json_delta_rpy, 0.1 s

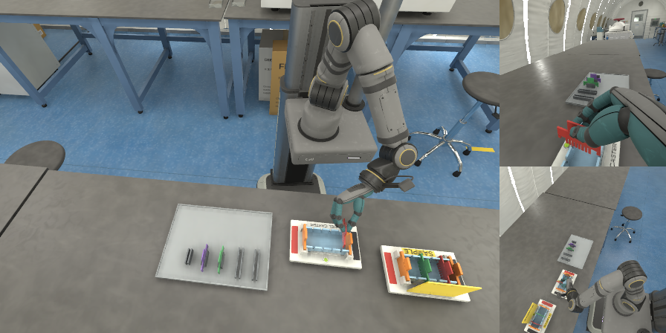R 480 -22 978, 75 -10 -66, -13 -99 1, 0, tips 13 35 104, 17 47 104, 4 46 104. Camera 723 -250 1576, -59 -1 -81, 2 100 -2

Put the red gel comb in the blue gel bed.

{}
